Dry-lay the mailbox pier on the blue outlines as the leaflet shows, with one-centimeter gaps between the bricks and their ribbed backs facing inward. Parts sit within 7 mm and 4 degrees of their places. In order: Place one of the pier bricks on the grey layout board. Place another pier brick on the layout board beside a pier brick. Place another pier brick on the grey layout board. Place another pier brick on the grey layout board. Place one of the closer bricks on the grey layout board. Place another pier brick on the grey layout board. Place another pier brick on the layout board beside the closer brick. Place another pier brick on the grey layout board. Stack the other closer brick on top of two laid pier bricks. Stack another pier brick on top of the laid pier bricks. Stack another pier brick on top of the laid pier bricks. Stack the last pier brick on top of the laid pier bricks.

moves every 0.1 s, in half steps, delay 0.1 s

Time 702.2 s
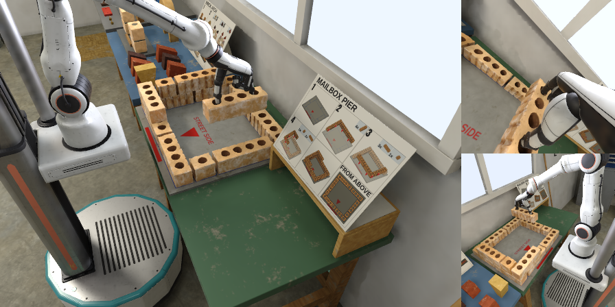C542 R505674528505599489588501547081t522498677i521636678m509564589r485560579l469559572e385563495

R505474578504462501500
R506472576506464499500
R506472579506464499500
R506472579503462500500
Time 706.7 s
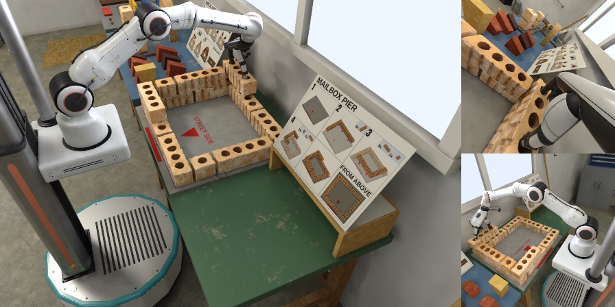C542 R510700616510599504461500592081t522498677i522636678m509564589r485560579l469559572e436609532

R497516498
R498506496
R498500496
hold
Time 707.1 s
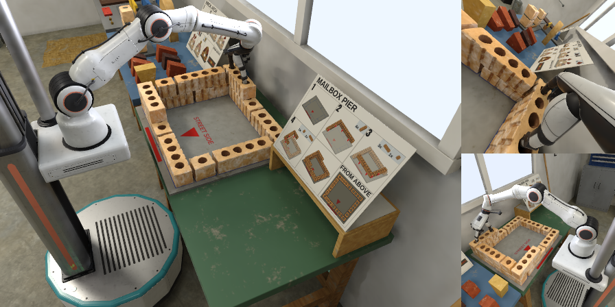C542 R510704616511599505461500592081t522498677i521636678m509564589r485560579l469559572e436609532

R498500496
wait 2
R500508497t500515502i501485502
R500506497t501500500i501500500
Rt500499500i500501500
Rt500499500i500501500
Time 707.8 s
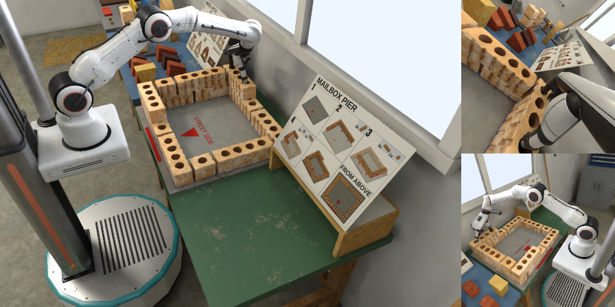C542 R510704616511599505461500592083t522496677i522637678m509564589r485560579l469559572e437610533

R498502496t500499500i500501500
Rt500498500i500502500
hold
R500490497t500497500i500502500m500500501r500500501l500500501
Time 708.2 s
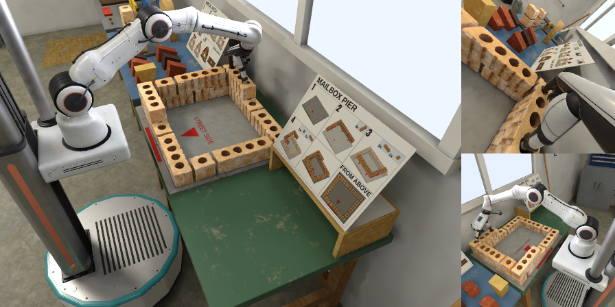C542 R510705616511599505461500592088t522493676i521641678m509564589r485560579l469559572e437610532

R500474497t500493499i500506499m500499507r501496504l500500504
R496454495t499492499i500507499m500497510r500497509l501497507
R490434490m500498511r500499506l502495506
R479424482m500500508r500500504l501498506
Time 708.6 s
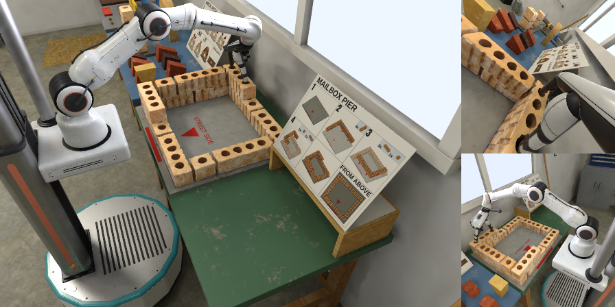C542 R509696615511599505461500592098t521485675i521647677m509561600r486557587l469556579e435605531

R457428464m500501505r500500503l501499505
R441434449r500500503l501500503
R434438441m500500501r500500503l501500502
R435446443m500500501r500500503
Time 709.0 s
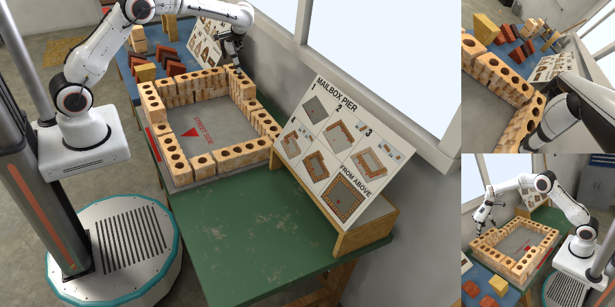C542 R498682605512599506461500592098t521485675i521646677m509562605r486557591l470555584e423587523

R438454447r500500503l500500501
R446460452
R454468458
R462478467
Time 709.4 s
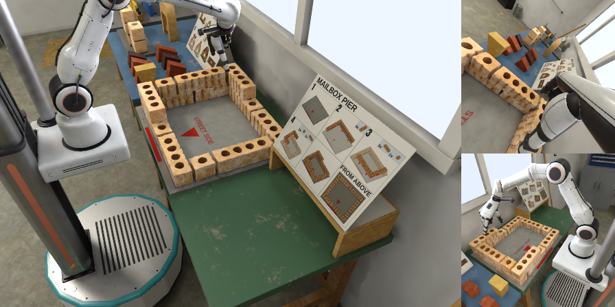C542 R486673595512599506461499592098t521484675i521646677m509562605r486557594l470555585e411575515

R474492478
R482498484
R490500490
R495498494
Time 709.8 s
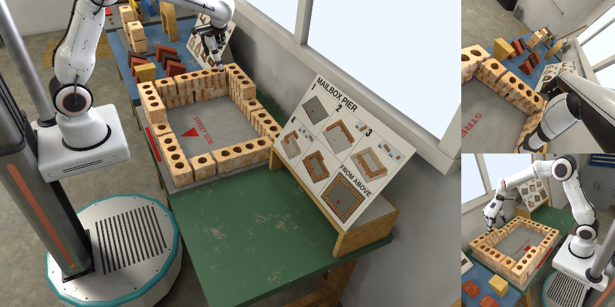C542 R482672592511599505461500592098t521485675i521646677m509562605r486557594l470555585e408573513

hold
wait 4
R498500499
hold
hold
